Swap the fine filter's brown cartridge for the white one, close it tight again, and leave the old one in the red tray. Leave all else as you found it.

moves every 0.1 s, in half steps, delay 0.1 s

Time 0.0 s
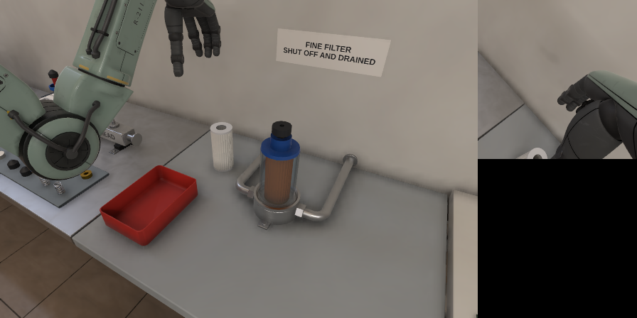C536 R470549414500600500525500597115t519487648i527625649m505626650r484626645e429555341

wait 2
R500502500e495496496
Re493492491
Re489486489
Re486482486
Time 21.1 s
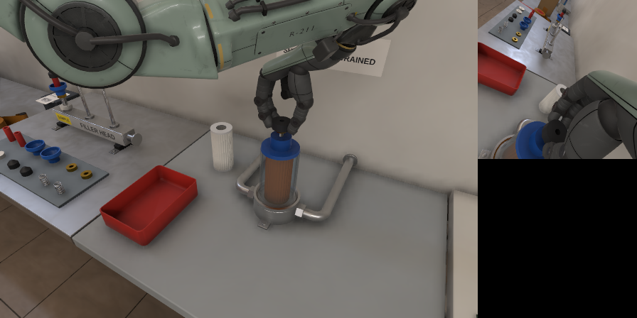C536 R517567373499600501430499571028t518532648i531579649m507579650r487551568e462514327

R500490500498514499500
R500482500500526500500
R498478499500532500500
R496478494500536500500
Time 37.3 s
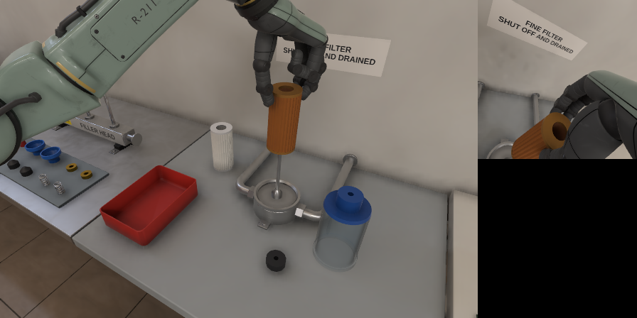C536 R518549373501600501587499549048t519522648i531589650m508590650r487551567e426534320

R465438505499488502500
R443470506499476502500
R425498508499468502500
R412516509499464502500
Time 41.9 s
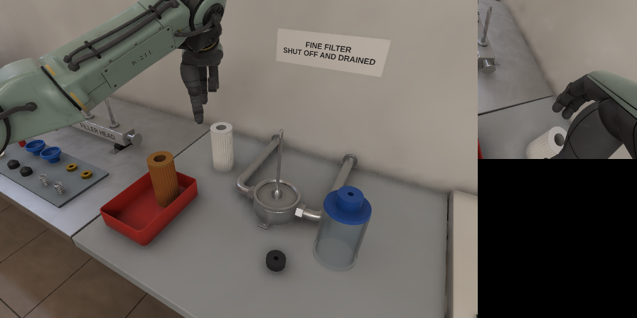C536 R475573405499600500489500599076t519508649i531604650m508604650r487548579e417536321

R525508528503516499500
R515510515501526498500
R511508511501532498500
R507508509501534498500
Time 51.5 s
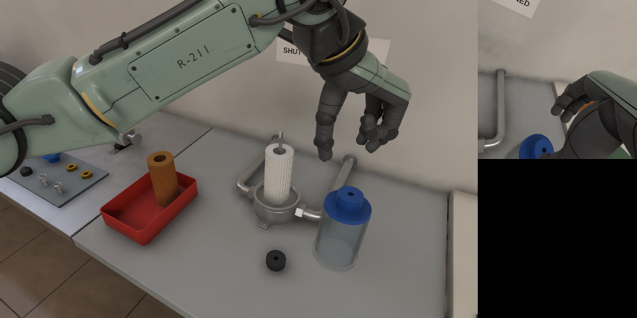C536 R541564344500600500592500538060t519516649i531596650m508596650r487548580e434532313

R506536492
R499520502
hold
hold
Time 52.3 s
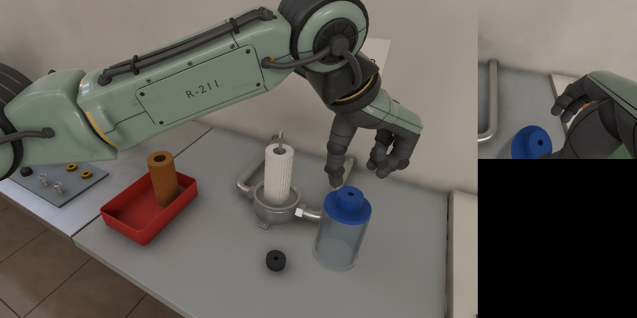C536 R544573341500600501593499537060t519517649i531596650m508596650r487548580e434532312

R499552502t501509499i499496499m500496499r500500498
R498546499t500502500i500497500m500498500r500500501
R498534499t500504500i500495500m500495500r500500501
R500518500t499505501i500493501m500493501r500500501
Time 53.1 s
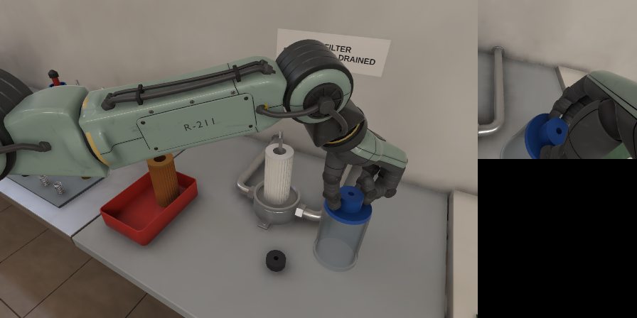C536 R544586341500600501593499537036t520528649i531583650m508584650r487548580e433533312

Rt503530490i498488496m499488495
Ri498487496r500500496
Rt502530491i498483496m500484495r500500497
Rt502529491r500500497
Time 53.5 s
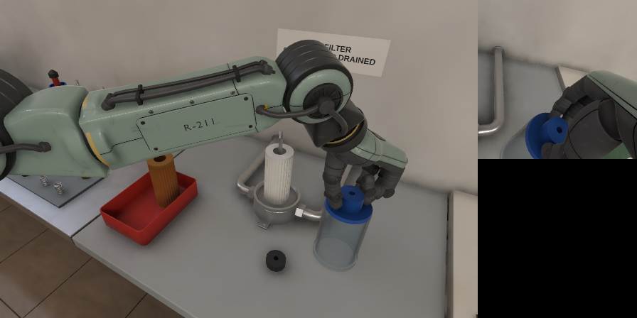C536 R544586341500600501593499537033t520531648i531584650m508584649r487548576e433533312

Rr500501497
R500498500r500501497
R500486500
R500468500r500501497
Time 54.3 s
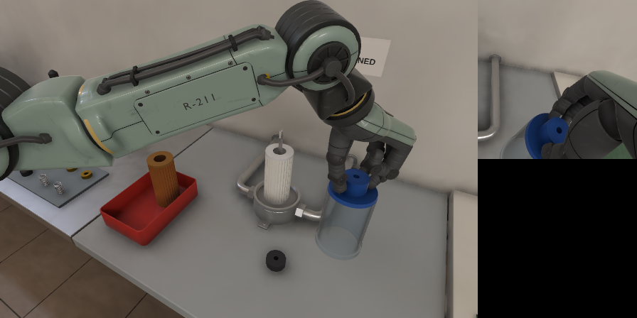C536 R544574341501600501593499537033t520531648i531583650m509583650r487550569e433533312

R498400504
R494400508
R486404518
R478410527
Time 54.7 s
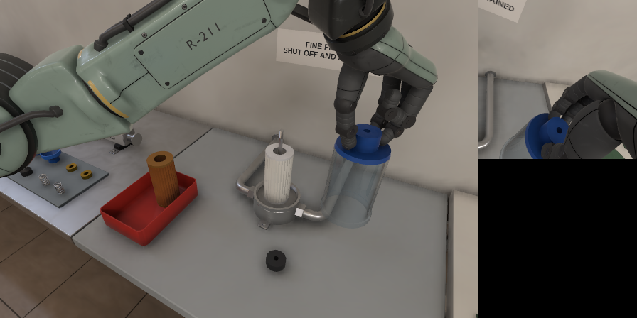C536 R543553342501600501593499537033t519531648i531583650m509583650r487551567e439530313

R465420542
R456430553
R451444560
R450456562499498502500
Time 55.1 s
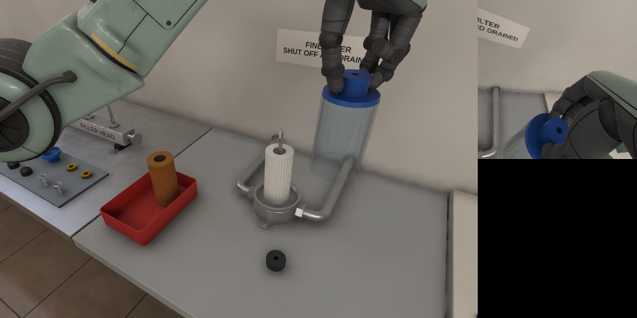C536 R536535350501600501593499537033t519531648i531583650m509583650r487551567e442529317

R451472560499486502500
R455484555500474500500
R457494551500468500500
R458498549501468503500
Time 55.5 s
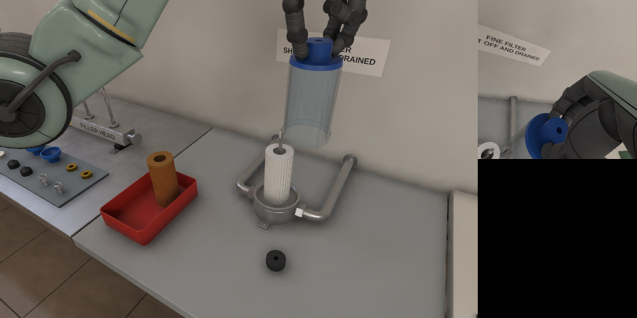C536 R525529363501600500589499546033t519531648i531583650m509583650r487551567e440529322

R465500542501474503500
R477500529502482501500
R488500514500490500500
hold
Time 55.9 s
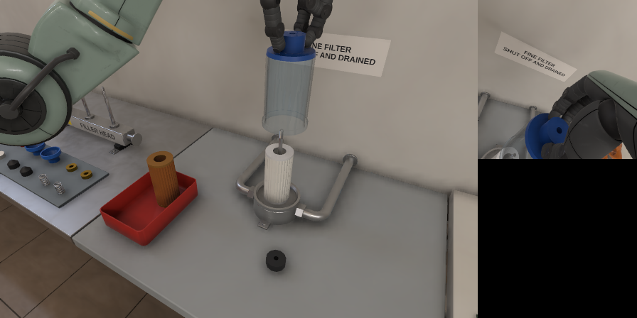C536 R518529372501600500578499562033t519531648i531583650m509583650r487551567e439529324

R501500498502500501500
hold
hold
R496514498
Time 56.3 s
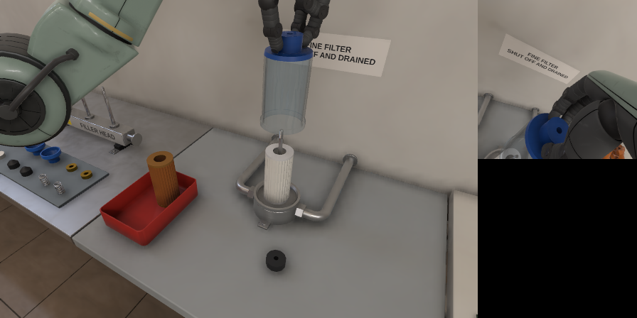C536 R518529373500600501577499563033t519531648i531583650m509583650r487551567e438529324

R494534498
R496560498
R500582500
R500596500
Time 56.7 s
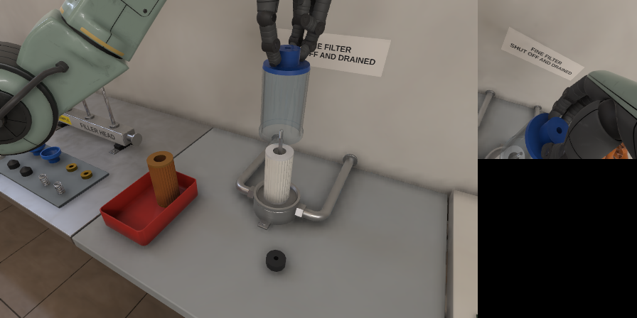C536 R517537373500600501577499563033t519531648i531583650m509583650r487551567e434531322

R498600499
R498592499
R500576500
R500560500
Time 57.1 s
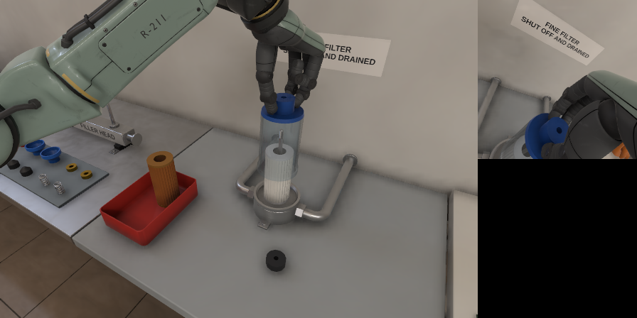C536 R517558373500600501577500563033t519531648i531583650m509583650r487551567e424535318

R500550500
R500546500
R498544499
R498534499
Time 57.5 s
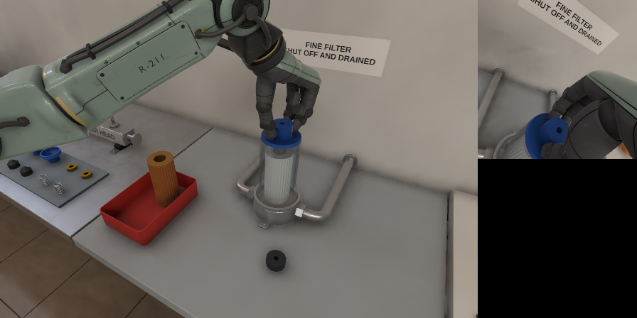C536 R517571373500600501577500563033t519531648i531583650m509583650r487551567e421536316

R500522500
R500510500
hold
R498502499
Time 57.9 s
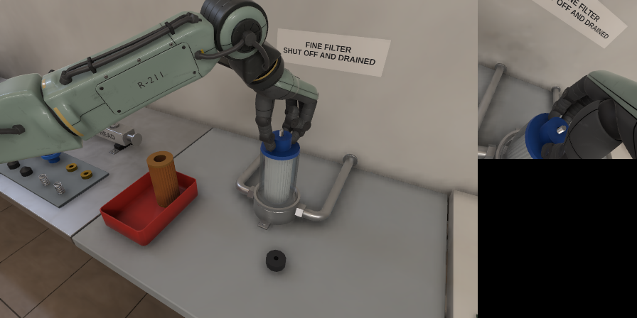C536 R517576373500600501577499563033t519531648i531582650m509583650r487551567e419536315

hold
R500502500t503523494i498488497m499488496
Rt501508499i499496499m500496499
Rt500499500i500501500m500501500
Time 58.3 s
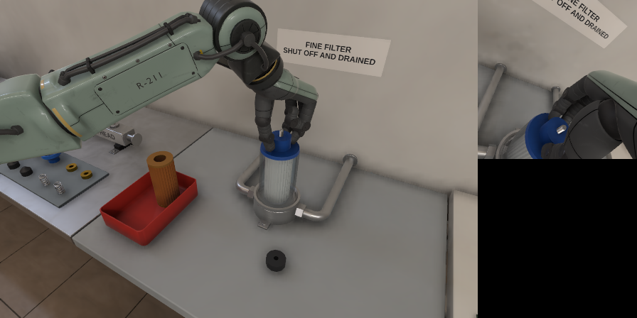C536 R517576372501600501577499563033t519530649i531582650m508583650r487551567e419536315

R500500500
Ri500501500m500501500
Rt500500499i500501500m500501500
R500498500t500499500i500502500m500502500
R500484500t500494500i500506500m500506500r500499502
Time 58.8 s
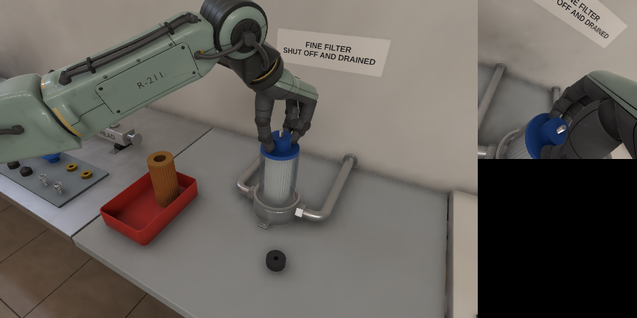C536 R517576372500600501577499563038t519528648i531585650m508585650r487551567e419536315

R502464501t500492500i500507500m500508500r500499506
R503436499t500494500m500505500r500498509
R501420487r500498508
R498446454500492500500r500499506
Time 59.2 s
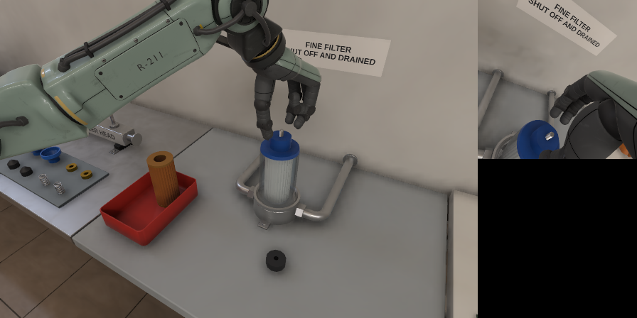C536 R517566372501600501577499563052t519521648i531592650m509592650r487549575e421536316

R494482417499484502500
R491506397499482502500r500500502
R491520397500482500500
R491538403500482500500
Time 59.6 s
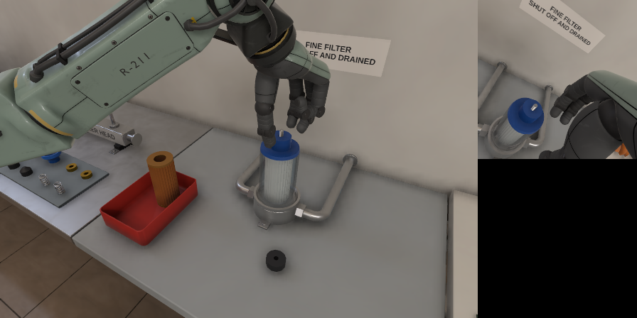C536 R516562354501600501570499572053t519520648i531592650m509592650r487548579e420536312

R491554414497480501500
R493574434497480501500
R496590453499480502500
R498600473499482502500
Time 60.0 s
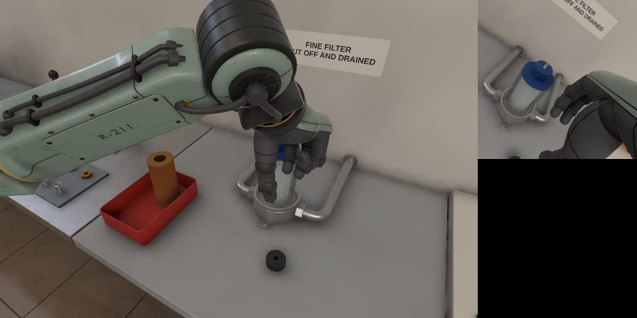C536 R514576337500600501558499582053t519520648i531592650m509592650r487548579e417537307

R500602489498484499500
R501598498498486499500
R499590502498486499500
R497568501499490497500
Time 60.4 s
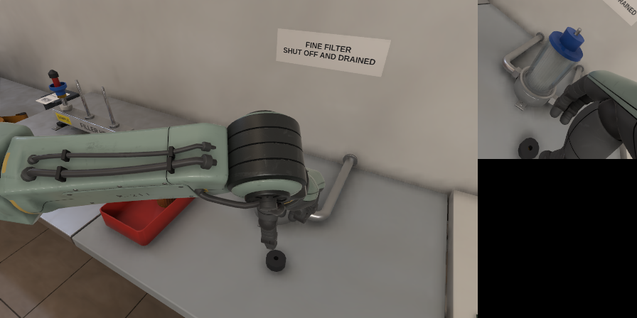C536 R514599334499600501547500588053t519520648i531592650m509592650r487548579e418537306

R500542500501494498500
R500518500
R500504500
hold
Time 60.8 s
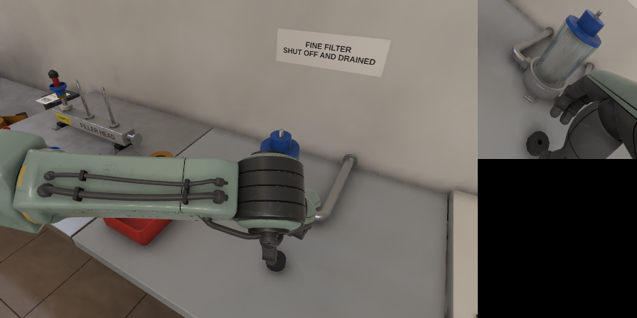C536 R514607334500600501543499590053t519520648i531592650m509592650r487548579e421536306

R498500499
hold
hold
R500514500
R498530499t500502500i500497500m500498500
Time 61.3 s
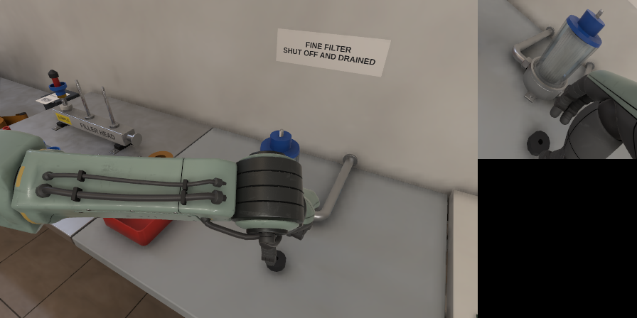C536 R514607334500600501544499590053t519520648i531592650m509592650r487548579e420536306

R498542499i500498500m500499500
R498548499t501509499i499495499m500495499r500500498
R498542499t500502500i500497500m500497500r500500501
R500530500t500504500i500494500m500494500r500500501
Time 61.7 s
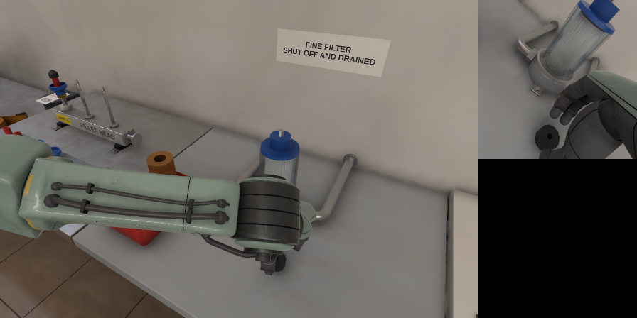C536 R513616334500600501543499590048t519523648i531589650m508590650r487548579e422536306

R500516500t500505500i500492500m500493500
Rt500509500i500490500m500490500
Rt500509500i500495500m500495500
Rt500497500i500500499m500499500
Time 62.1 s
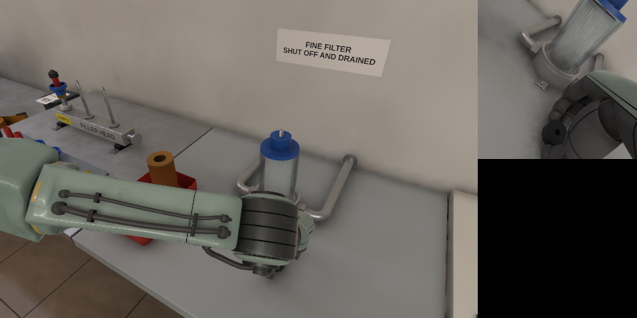C536 R513620334500600501543499590033t520529648i531581650m508582650r487548580e423536306

Rt501511497i499493498m499495498r500500498
Rt502524493i498486496m499488495r500500496
Rt503535488i498482495m499484493
Rt503533489r500500496
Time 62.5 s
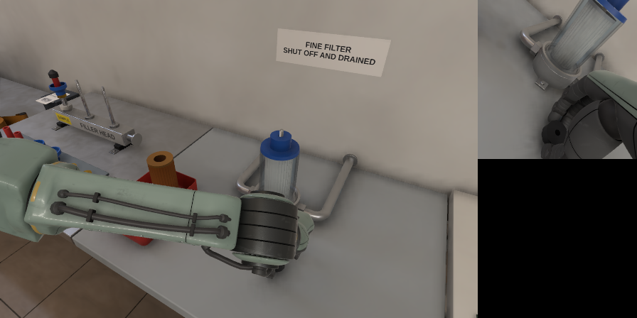C536 R513620334500600501544499590030t520531648i531579650m508580649r487548578e423536306

Rt503533488i498482494m500485494r500500497
Rt503533489i497482495r500500497
R500498500500498500500r500501497
R500484500500494500500r500501497
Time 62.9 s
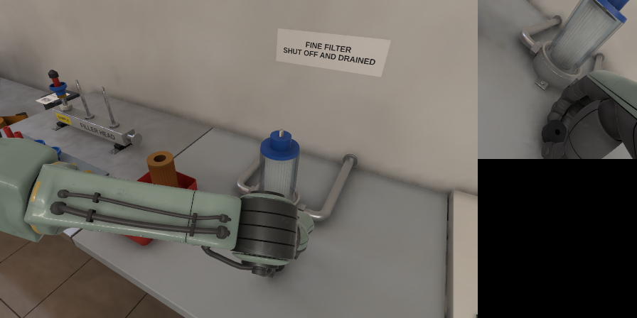C536 R513620334500600501544499590028t520532648i532579650m508579649r487548574e423536306

R500466500500490500500
R500442500500484500500r500501497
R500420500500478500500
R502406501500474500500
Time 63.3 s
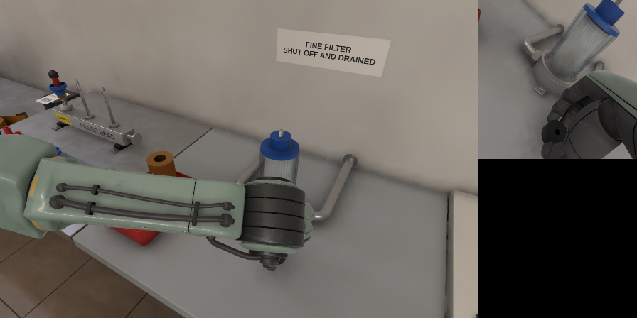C536 R513613334500600501536499593028t520532648i531579650m508579649r487550570e423536305

R500402500499472502500r500501498
R500400500499472502500
R502400501499472502500
R502400505501470503500
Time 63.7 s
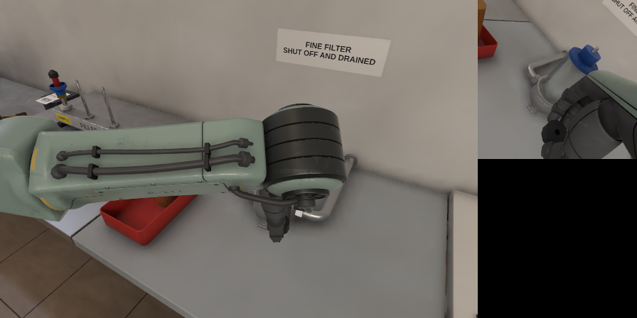C536 R513591334501600500516499599028t520532648i531579650m508579649r487551567e427535305

R502402512501468503500
R504416528499466502500
R506432544499464502500
R508450560501464503500
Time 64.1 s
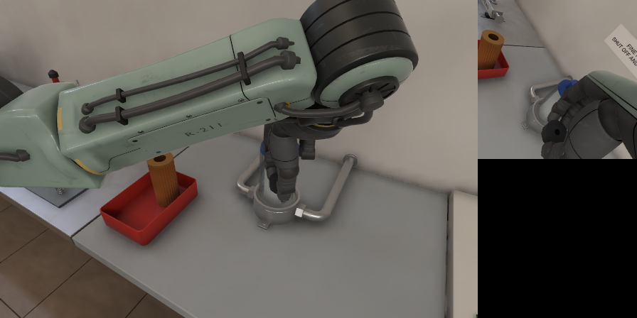C536 R514570337501600500492500600028t520532648i531579650m508579649r487551567e437531306

R509468571501466503500
R508484584499466502500
R510494591500466500500
R510498591502468501500
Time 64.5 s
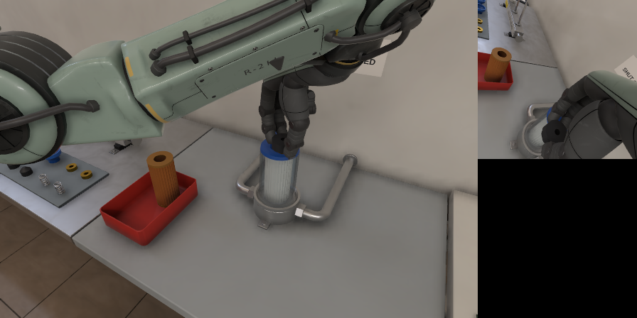C536 R515563352499600500466500594028t520532648i531579650m508579649r487551567e448526313

R508500584502472501500
R506500563501478498500
R505500541501486498500
R501500518503494499500
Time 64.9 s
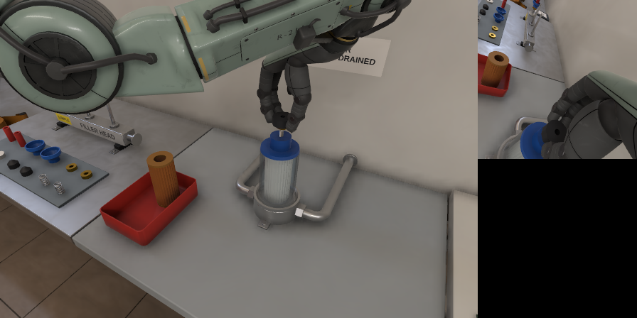C536 R517563370499600500446500584028t520532648i531579650m508579649r487551567e457519323

hold
hold
R500500500500500500500
hold
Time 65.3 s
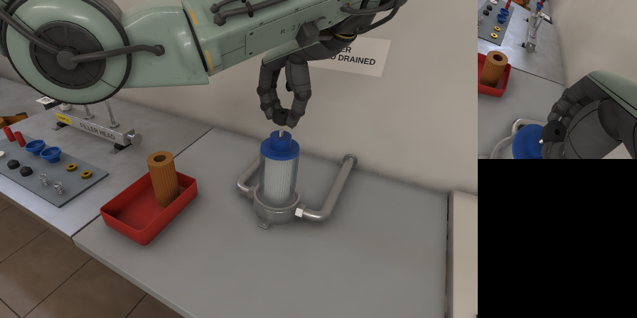C536 R518563373500600501444499583028t520532648i531579650m508579649r487551567e458518325

hold
R500508500
R501516498
R499518497
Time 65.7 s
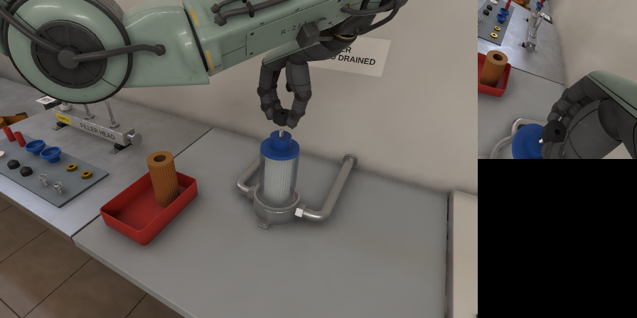C536 R518564373500600500444499583028t520532648i531579650m508579649r487551567e458517325

R498518499
R499516502
R499514502
R500508500
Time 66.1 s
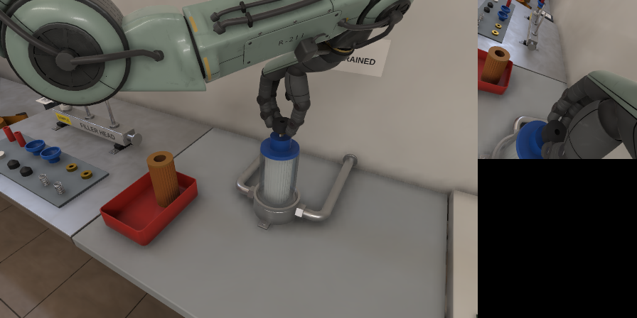C536 R518568373499600500444499583028t520532648i531579650m508579649r487551567e458518325

hold
hold
R500502500500532500500
R500502500500564500500
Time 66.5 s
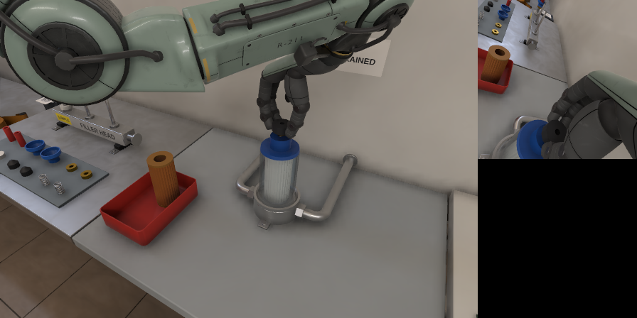C536 R518568373499600500444499583028t520532648i531579650m508579649r487551567e458518325

R500502500501574498500
R500502500501570498500t501525492i498486495m499489496
R500502500500548500500t500509498i499495499m500496499
R501502498500520500500t501500500i500501500m501500500
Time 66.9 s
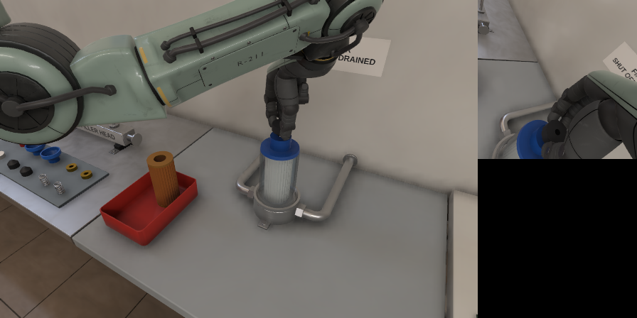C536 R517568373500600500491500600028t520532648i531579650m508579649r487551567e445527319

R503502499500506500500t501499500m501500500
Ri500501500m500500499
R500502500t500499500m499501500
Rt500498500i499502500m499503500
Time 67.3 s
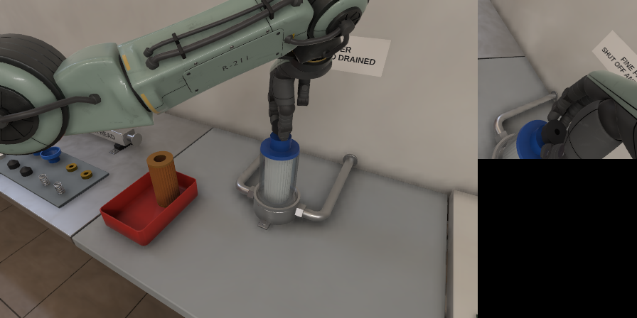C536 R518569373500600500500500600033t520529648i532581650m509581649r487551567e442528319

Rt500494500i499507500m500507500r500499504
R501500498i499509499m500507500r500497507
R500496489500496500500t500497500i500505499m500503500r500497508
R503494482500492500500i500501500r500499507
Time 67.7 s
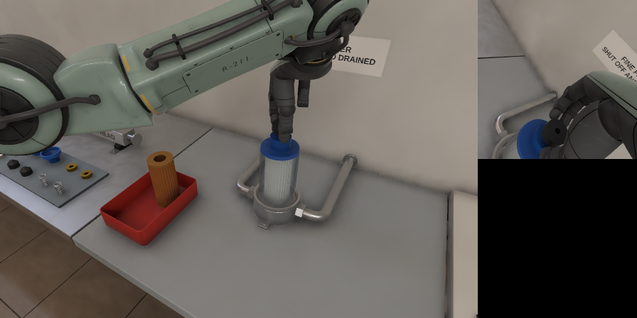C536 R518569372500600500500500600045t520524648i530589650m508588649r487549572e442528319

R521496487500492500500r500500505
R537498494500492500500i500498500r500500504
R542500483500492500500i500495499r500500502
R536500465500492500500i499493499
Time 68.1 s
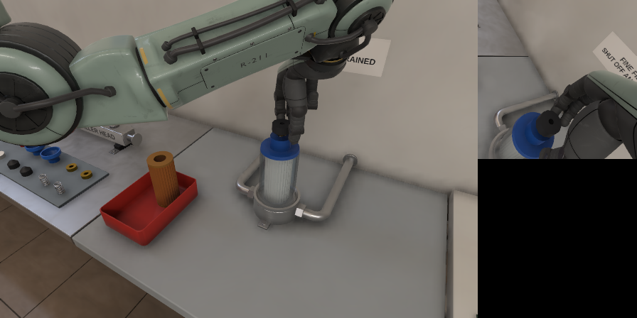C536 R522568370500600501493499600047t520524648i531593650m508588650r487548579e447526319

R513500453500492500500i499490499
R487500449500492500500i499487499
R461502464500490500500i501486499
R446502484497488501500i502492499
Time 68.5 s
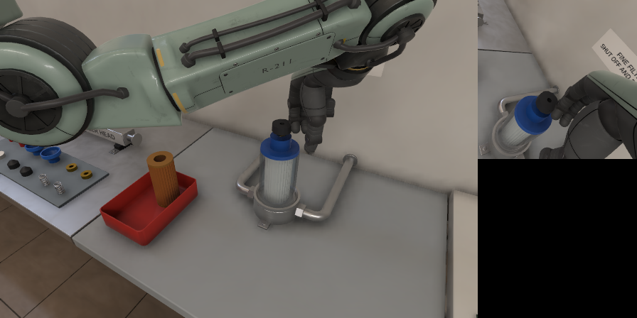C536 R526568361500600501489499599043t520524648i528584649m508588649r487548579e451524316

R446502495497488501500i502501500
R450508501497488501500i502504501m501502501
R454510517499486502500i501506501m502509503
R459510535498488504500i500506501m502513504
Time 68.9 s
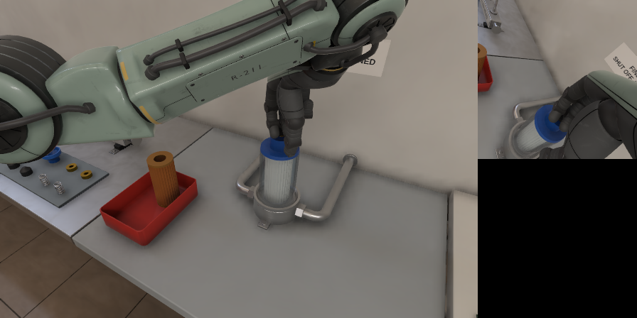C536 R516567359501600502482499598036t520524648i531582649m507576646r487548579e444528314

R482510549497488503500m502518505
R510512554497490501500m501522507
R540512545498492499500m501523507
R557510528497492501500m500516504
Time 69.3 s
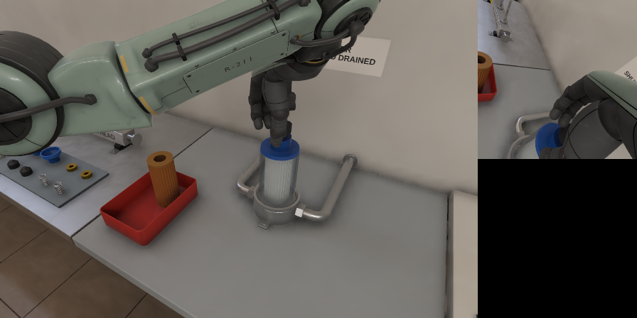C536 R512567368500600502473499596046t520524648i530587650m510591651r487548579e444528317

R552504515499492502500m498500500
R542498509500492500500m498492498
R541494491499492497500m498490498
R539496475501492498500i499494499m500493498
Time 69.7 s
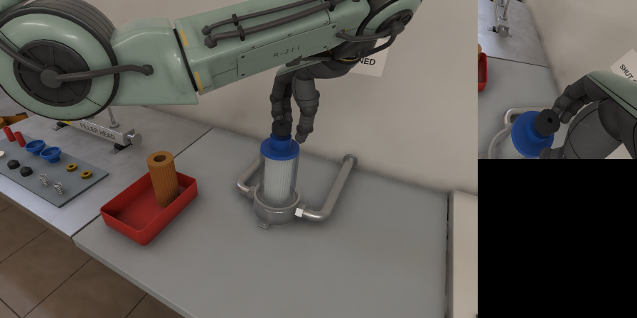C536 R523569372499600500467499594050t520524648i531593651m508593651r487548579e455520322

R523500460501492498500
R504502450500492500500i500487499
R476500455499490502500i501485498
R451500466499488502500i503488498
